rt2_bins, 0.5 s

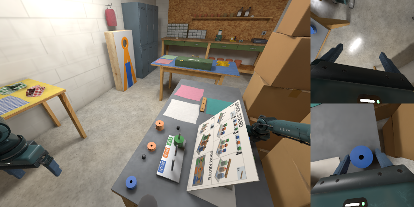R 548 -576 826, 34 -17 -92, -45 -89 1, 75. L 324 373 994, 0 0 -100, 0 100 0, 110. Base. Head -3 35. Camera 117 -4 1411, 81 -4 -58, -5 -100 0

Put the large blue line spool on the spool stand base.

0 128 128 128 128 128 128 100 128 128 128 128 128 128 0 128 128 128 128 128
